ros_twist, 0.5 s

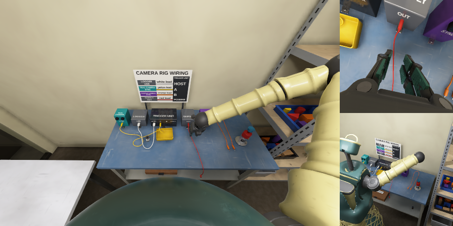R 599 -170 101, 31 3 -95, 3 -100 -2, 32. Base. Camera 131 0 780, 70 0 -72, 0 -100 0

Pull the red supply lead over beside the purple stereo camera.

twist: {linear: {x: -0.225, y: -0.054, z: -0.012}, angular: {x: -0.08, y: 0.52, z: 0.11}}
gripper: {position: 0.032}
cmd_vel: {linear: {x: 0.000, y: 0.000}, angular: {z: 0.002}}
